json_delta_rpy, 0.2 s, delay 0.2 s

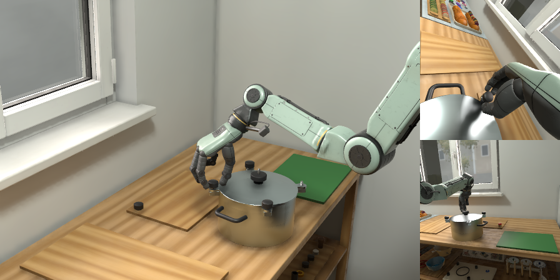R 629 169 939, 1 0 -100, 50 87 0, 31, tips 19 31 149, 31 81 150, 9 81 150, -13 48 79. Base. Camera -448 1210 1662, 67 -64 -37, -68 -73 2

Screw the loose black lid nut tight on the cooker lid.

{"arm": {"rotation": {"roll": -0.3, "pitch": 0.2, "yaw": 17.7}, "grip": 0.28}}
